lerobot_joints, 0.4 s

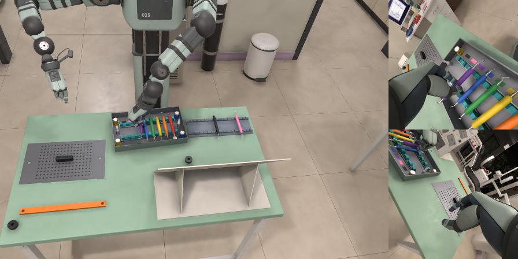R joints 158 102 25 120 60 11 -90, 414 -369 141, 0 0 -100, 94 33 0, 13, tips 12 21 104, 12 58 106, 5 37 62, -8 33 55. L joints 100 -7 48 69 26 -23 -84, 495 -81 65, -2 25 -97, -9 96 25, 0, tips 12 -31 105, 13 -49 106, 5 -38 55, -9 -35 49. Torso joints 833. Base. Camera 1339 -84 1048, -62 17 -77, 14 98 11
{"right_j1.pos": 157.6, "right_j2.pos": 102.2, "right_j3.pos": 25.5, "right_j4.pos": 120.3, "right_j5.pos": 60.2, "right_j6.pos": 10.5, "right_j7.pos": -90.2, "right_grip.pos": 16, "right_thumb_x.pos": 12.4, "right_thumb_y.pos": 21.3, "right_thumb_z.pos": 104.4, "right_index_x.pos": 12.4, "right_index_y.pos": 57.8, "right_index_z.pos": 105.7, "right_middle_x.pos": 5.2, "right_middle_y.pos": 36.6, "right_middle_z.pos": 62.4, "right_ring_x.pos": -8.2, "right_ring_y.pos": 33.5, "right_ring_z.pos": 55.4, "left_j1.pos": 100.1, "left_j2.pos": -7.0, "left_j3.pos": 47.7, "left_j4.pos": 69.3, "left_j5.pos": 26.4, "left_j6.pos": -23.0, "left_j7.pos": -83.9, "left_grip.pos": 0, "left_thumb_x.pos": 12.3, "left_thumb_y.pos": -30.9, "left_thumb_z.pos": 104.8, "left_index_x.pos": 13.1, "left_index_y.pos": -49.0, "left_index_z.pos": 106.2, "left_middle_x.pos": 5.4, "left_middle_y.pos": -37.7, "left_middle_z.pos": 54.6, "left_ring_x.pos": -8.9, "left_ring_y.pos": -35.1, "left_ring_z.pos": 48.6, "t1.pos": 832.9, "forward.pos": 0.0, "left.pos": 0.0, "turn_left.pos": 0.0}

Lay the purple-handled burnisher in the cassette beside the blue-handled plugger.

{"right_j1.pos": 157.6, "right_j2.pos": 102.3, "right_j3.pos": 25.5, "right_j4.pos": 120.3, "right_j5.pos": 60.2, "right_j6.pos": 10.6, "right_j7.pos": -90.2, "right_grip.pos": 16, "right_thumb_x.pos": 12.3, "right_thumb_y.pos": 21.4, "right_thumb_z.pos": 104.4, "right_index_x.pos": 12.6, "right_index_y.pos": 57.7, "right_index_z.pos": 105.8, "right_middle_x.pos": 5.1, "right_middle_y.pos": 36.7, "right_middle_z.pos": 62.6, "right_ring_x.pos": -8.1, "right_ring_y.pos": 33.5, "right_ring_z.pos": 54.7, "left_j1.pos": 97.0, "left_j2.pos": -9.1, "left_j3.pos": 46.6, "left_j4.pos": 66.7, "left_j5.pos": 25.2, "left_j6.pos": -21.7, "left_j7.pos": -83.8, "left_grip.pos": 0, "left_thumb_x.pos": 13.4, "left_thumb_y.pos": -40.8, "left_thumb_z.pos": 101.9, "left_index_x.pos": 14.3, "left_index_y.pos": -39.0, "left_index_z.pos": 103.2, "left_middle_x.pos": 5.4, "left_middle_y.pos": -37.8, "left_middle_z.pos": 54.6, "left_ring_x.pos": -8.9, "left_ring_y.pos": -35.1, "left_ring_z.pos": 48.6, "t1.pos": 832.9, "forward.pos": 0.0, "left.pos": 0.0, "turn_left.pos": 0.0}
